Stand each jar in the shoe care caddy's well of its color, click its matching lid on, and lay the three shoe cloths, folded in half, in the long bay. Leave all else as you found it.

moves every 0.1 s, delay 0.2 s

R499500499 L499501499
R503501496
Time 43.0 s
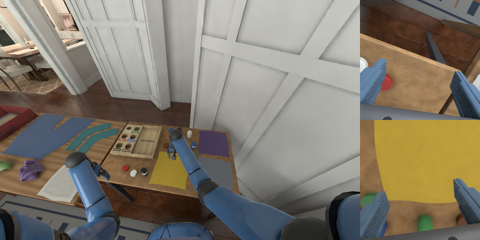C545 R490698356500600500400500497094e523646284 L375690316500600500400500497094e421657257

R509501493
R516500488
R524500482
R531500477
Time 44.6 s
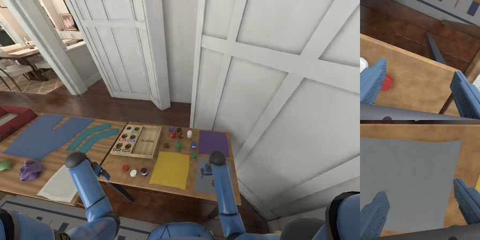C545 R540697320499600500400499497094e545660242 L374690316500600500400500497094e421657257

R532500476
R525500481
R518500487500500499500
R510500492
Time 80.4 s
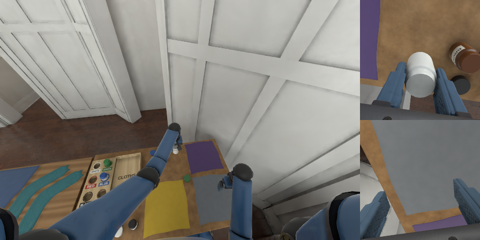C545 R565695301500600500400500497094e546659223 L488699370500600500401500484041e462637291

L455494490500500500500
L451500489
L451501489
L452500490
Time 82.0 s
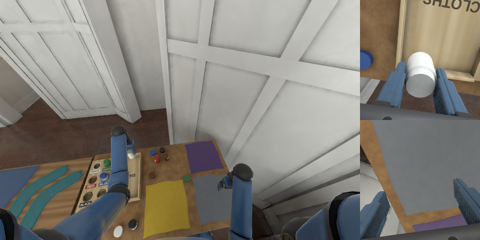C545 R565695301500600500400500497094e546659223 L409691356500600499401500485041e429648277

L452500489
L452500489
L452499490
L452499490
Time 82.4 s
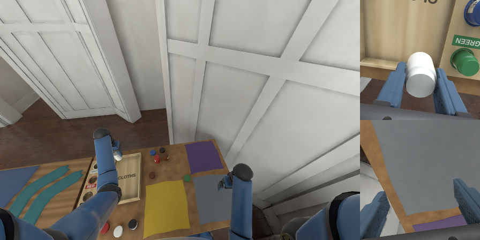C545 R565695301500600500400500497094e546659223 L387691352501600500401501485041e421646277

L452500489
L454500489
L458500490
L465506492
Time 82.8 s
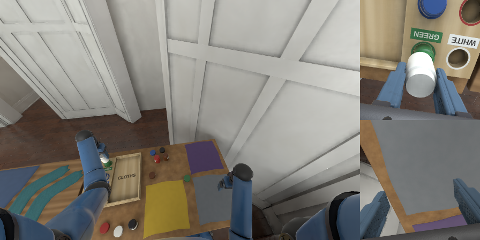C545 R565695301500600500400500497094e546659223 L368691348501600500401501485041e410641279

L473513493
L484518495
L494519497
L499517497
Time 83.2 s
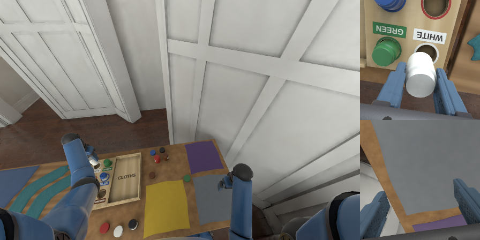C545 R566695301500600500400500497094e546659223 L351694345501600500401501485041e401636281

L501512497
L502506498
hold
hold
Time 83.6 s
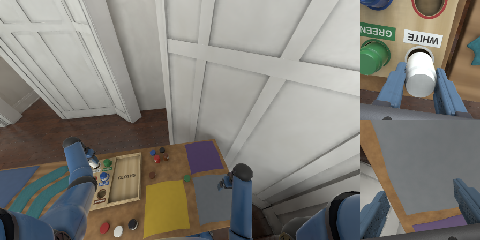C545 R565695301500600500400500497094e546659223 L347702344500600500401500485041e400634281

hold
L501500498
L501501498
L501503498
L501504498
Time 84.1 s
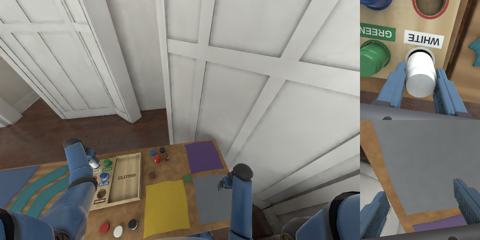C545 R565695301500600500400500497094e546659223 L347703345500600500401500485041e400634281

L501504498
L501504498
L501505498
L502505498
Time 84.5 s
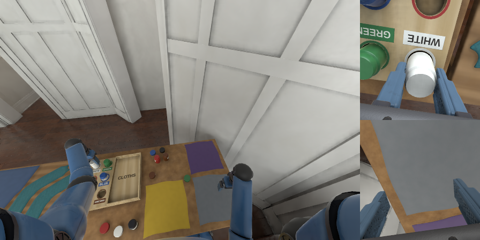C545 R565695301500600500400500497094e546659223 L347705345500600500401500485041e400634282

L502504497
L501504497
L501504497
L501504498
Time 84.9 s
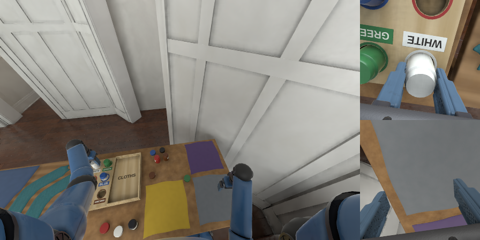C545 R565695301500600500400500497094e546659223 L348708345500600500401500485041e399634282

L502505497
L502504497
L502503497
L502503497
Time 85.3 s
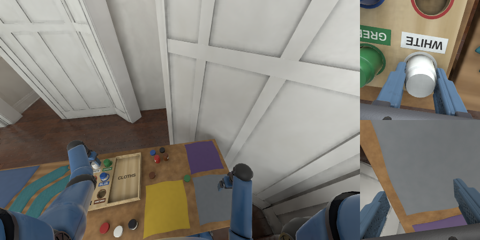C545 R565695301500600500400500497094e546659223 L347710345500600500401500485041e399633283

hold
L501500498500500500500
L501500497
hold
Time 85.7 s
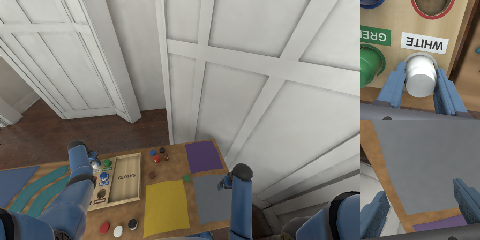C545 R565696301500600500400500497094e545659224 L347710345500600500401500485041e398632283

R500500499
hold
hold
L501500497500500500515
L502500497
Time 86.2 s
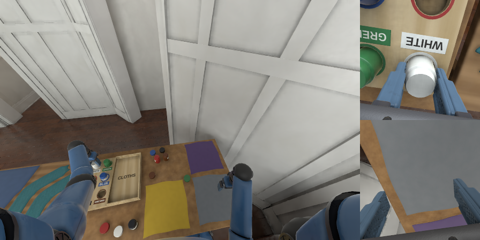C545 R565695301500600500400500497094e546659224 L347710345500600500401500485041e399632283

hold
hold
hold
hold
hold
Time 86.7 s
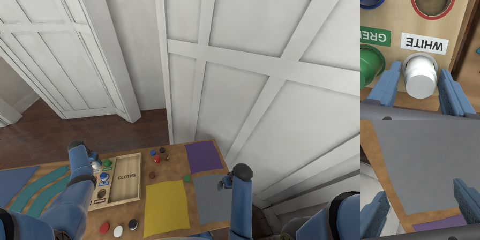C545 R565695301500600500400500497094e546659224 L347710345500600500401500485055e399633283

hold
L501493498
L501486498
L501480498
L503475498
L511471499
